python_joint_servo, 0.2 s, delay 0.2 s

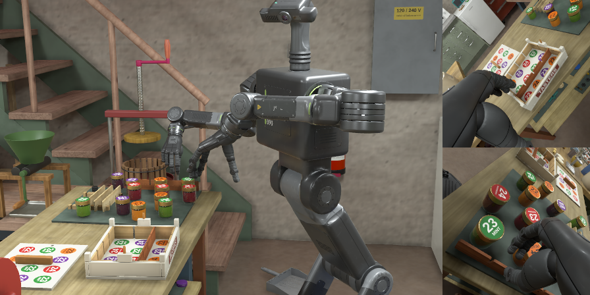R joints -33 51 55 71 92 -99 -99, 155 -631 93, 0 0 -100, 58 82 0, 19, tips 15 30 125, 24 64 125, 6 63 125, -10 40 66, -21 39 59. L joints 109 65 -104 133 89 -51 15, 345 147 292, 0 0 -100, -57 82 0, 96, tips 15 12 123, 21 -106 124, 4 -106 125, -13 -107 122, -28 -104 102. Torso joints 375. Base. Camera 1010 1564 740, -42 -88 -23, -90 44 -2
right.servo_j([-0.569, 0.893, 0.959, 1.236, 1.601, -1.733, -1.725])
right.gripper.move(0.019)
right.move_thumb(0.015, 0.030, 0.125)
right.move_index(0.024, 0.064, 0.125)
right.move_middle(0.006, 0.063, 0.125)
right.move_ring(-0.010, 0.040, 0.066)
right.move_little(-0.021, 0.039, 0.059)
left.servo_j([1.902, 1.133, -1.822, 2.316, 1.550, -0.883, 0.257])
left.gripper.move(0.096)
left.move_thumb(0.015, 0.012, 0.123)
left.move_index(0.021, -0.106, 0.124)
left.move_middle(0.004, -0.106, 0.125)
left.move_ring(-0.013, -0.107, 0.122)
left.move_little(-0.028, -0.104, 0.102)
torso.move(0.375)
base.move(0.000, 0.000, 0.000)

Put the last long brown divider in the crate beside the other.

right.servo_j([-0.562, 0.885, 0.944, 1.229, 1.594, -1.722, -1.736])
right.move_index(0.024, 0.064, 0.126)
right.move_middle(0.006, 0.064, 0.125)
